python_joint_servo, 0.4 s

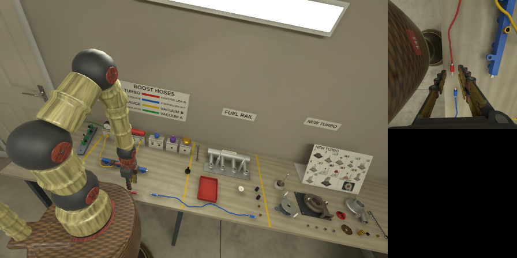R joints 22 -6 58 123 3 5 75, 273 -99 950, 1 0 -100, 98 -18 1, 34. Torso joints 376. Base. Camera -298 -264 1867, 75 -16 -64, -9 -98 15
arm.servo_j([0.391, -0.100, 1.004, 2.146, 0.050, 0.080, 1.310])
arm.gripper.move(0.034)
torso.move(0.376)
base.move(0.000, 0.000, 0.000)

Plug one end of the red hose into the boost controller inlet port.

arm.servo_j([0.394, -0.090, 1.060, 2.101, -0.058, 0.061, 1.466])
torso.move(0.373)
base.move(0.000, 0.000, -0.001)
